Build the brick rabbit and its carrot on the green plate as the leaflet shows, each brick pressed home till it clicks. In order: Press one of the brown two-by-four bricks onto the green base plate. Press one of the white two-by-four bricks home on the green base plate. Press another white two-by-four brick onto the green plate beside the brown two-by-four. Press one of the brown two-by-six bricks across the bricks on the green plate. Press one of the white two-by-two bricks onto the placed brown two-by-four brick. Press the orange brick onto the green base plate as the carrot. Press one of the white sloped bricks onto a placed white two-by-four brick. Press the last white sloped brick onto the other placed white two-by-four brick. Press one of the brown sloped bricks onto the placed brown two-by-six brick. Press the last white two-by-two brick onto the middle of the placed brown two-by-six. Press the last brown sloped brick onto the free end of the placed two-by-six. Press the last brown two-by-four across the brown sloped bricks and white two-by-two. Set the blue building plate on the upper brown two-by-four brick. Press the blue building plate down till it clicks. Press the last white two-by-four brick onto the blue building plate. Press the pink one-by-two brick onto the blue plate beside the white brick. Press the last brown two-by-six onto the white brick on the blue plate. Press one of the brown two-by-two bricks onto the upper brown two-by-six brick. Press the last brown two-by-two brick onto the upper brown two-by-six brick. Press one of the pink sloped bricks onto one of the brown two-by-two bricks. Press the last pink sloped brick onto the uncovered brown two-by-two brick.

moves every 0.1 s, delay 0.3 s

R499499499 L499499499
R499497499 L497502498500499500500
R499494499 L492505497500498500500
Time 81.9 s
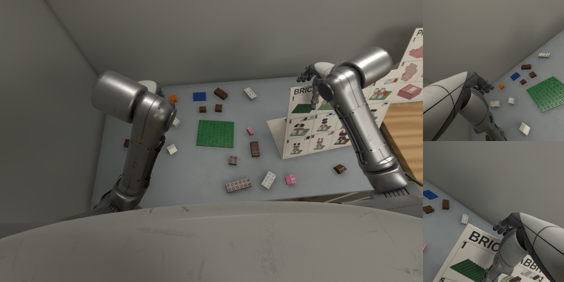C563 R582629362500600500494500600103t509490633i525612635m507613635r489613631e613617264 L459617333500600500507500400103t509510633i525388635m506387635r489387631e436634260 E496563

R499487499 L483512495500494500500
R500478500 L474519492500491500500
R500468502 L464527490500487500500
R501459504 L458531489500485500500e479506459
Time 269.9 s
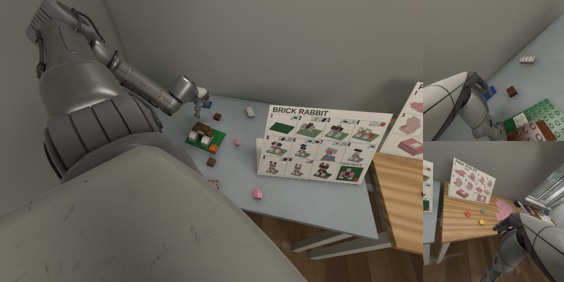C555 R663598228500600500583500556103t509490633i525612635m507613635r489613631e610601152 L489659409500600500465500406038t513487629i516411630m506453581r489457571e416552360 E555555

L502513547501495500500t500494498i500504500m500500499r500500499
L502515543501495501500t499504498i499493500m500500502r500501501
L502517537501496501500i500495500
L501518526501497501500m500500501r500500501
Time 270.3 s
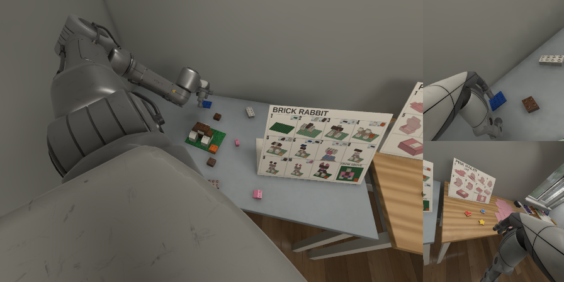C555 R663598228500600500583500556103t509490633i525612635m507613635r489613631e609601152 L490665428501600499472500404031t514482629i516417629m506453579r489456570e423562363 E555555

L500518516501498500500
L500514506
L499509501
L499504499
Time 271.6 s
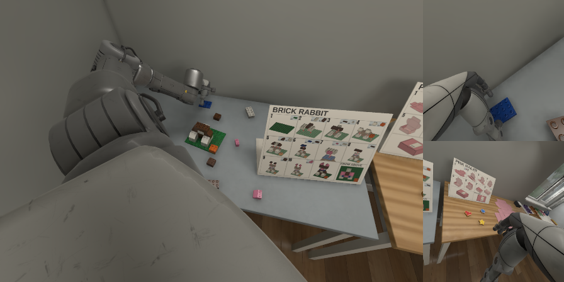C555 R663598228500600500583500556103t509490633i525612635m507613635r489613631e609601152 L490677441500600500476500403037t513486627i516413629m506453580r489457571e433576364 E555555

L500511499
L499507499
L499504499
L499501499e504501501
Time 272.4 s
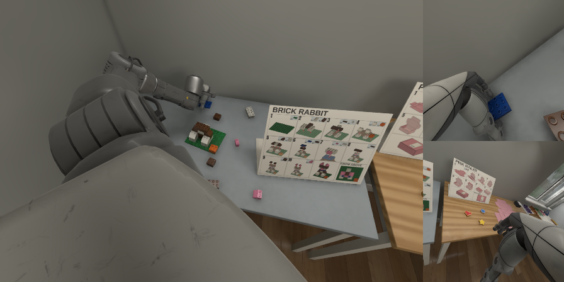C555 R663598228500600500583500556103t509490633i525612635m507613635r489613631e609602152 L490684441500600500476500403037t513486627i517413629m506453580r489457571e436582363 E555555

Lt502495495i500505495
hold
Li500505498
Li500504499
Lt500499500i500504500
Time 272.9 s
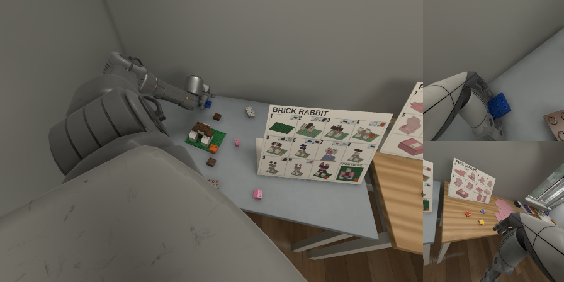C555 R663598228500600500583500556103t509490633i525612635m507613635r489613631e609601152 L490685441500600500476500403031t514482623i517416625m506453580r489457571e436582362 E555555

Lt500498500i500505500
Lt501496500i501505500
Li501505500
Lt500499500i500502499
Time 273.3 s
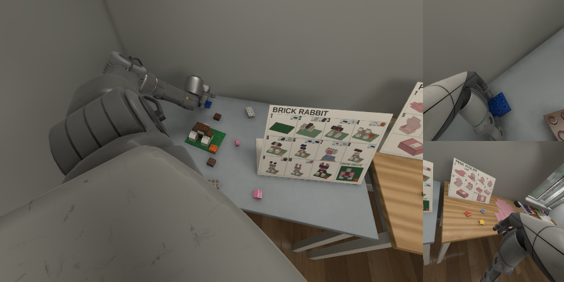C555 R663598228500600500583500556103t509490633i525612635m507613635r489613631e609601152 L490684441500600500476500403027t515481622i517422624m506453580r489457571e436582363 E555555

Lt500496499i501505498m500500498r500500498
Lt500495499i501505498m500500497r500500497
L500499499t501493498i501507498m500500496r500500497
L500500499t501492499i501508498m500500497r500500497
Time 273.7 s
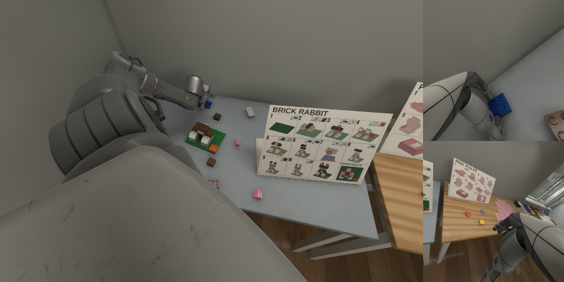C555 R663598228500600500583500556103t509490633i525612635m507613635r489613631e609601152 L490684441500600500476500403025t515480623i517424624m506453580r489457571e436582363 E555555

Lt501491499i501509498m500500497r500500497
L500501499t501490498m500500497r500500497
L500502499t501489498i501510497m500500497r500499497
Lt501488498i501510497m500500497
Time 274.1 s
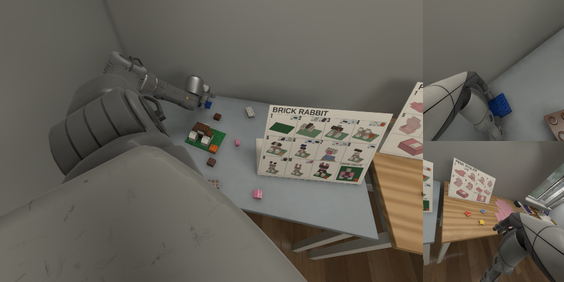C555 R663598228500600500583500556103t509490633i525612635m507613635r489613631e609601152 L490684441500600500476500403025t515480622i518425624m506453575r489456567e436582363 E555555

Lt501487497i501511496m501500497r500499498
L499501498t501486497i502512496m501499497r500499498
L499498498
L499493498t501487497m500499498r500499498
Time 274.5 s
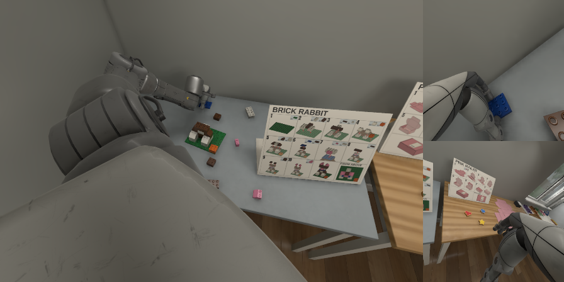C555 R663598228500600500583500556103t509490633i525612635m507613635r489613631e609601152 L490684442500600500476500403025t515480622i517425624m507453571r489455563e437582363 E555555

L500488499
L500483499
L500480496
L499479489500501500500
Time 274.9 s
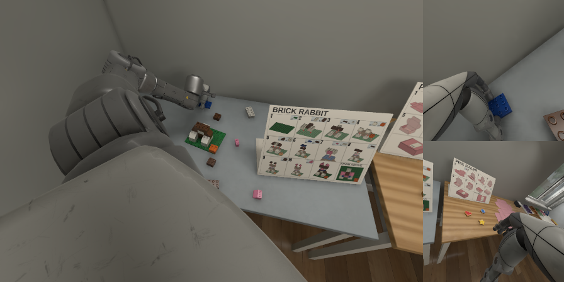C555 R663598228500600500583500556103t509490633i525612635m507613635r489613631e609601152 L490682441500600500476500403026t515480622i518425624m507452568r489454561e435580363 E555555

L499479480500502500500
L498478469500503500500
L497477459500504500500e477472497
L497477451500505500500
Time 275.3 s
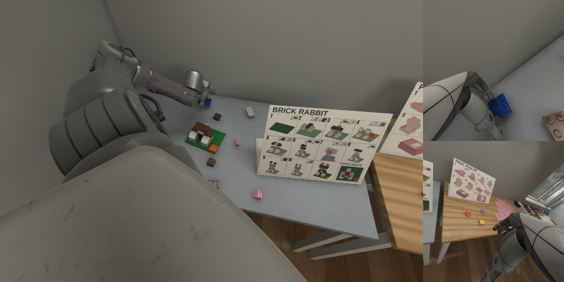C555 R663598228500600500583500556103t509490633i525612635m507613635r489613631e609601152 L490676439500600500475500403026t515480622i518425624m507452568r489454561e432575363 E555555

L497477448500505500500
L497477447499506499500
L497477447499506499500
L497477447499506500500
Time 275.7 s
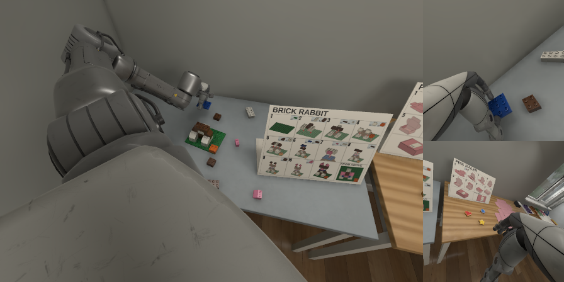C555 R663598228500600500583500556103t509490633i525612635m507613635r489613631e609601152 L489666420500600502469501405026t515480622i518425624m507452568r489454561e419562361 E555555

L497478448499505500500
L497482452499505500500e494475498
L498487457499504500500e496480499
L498497468499503500500
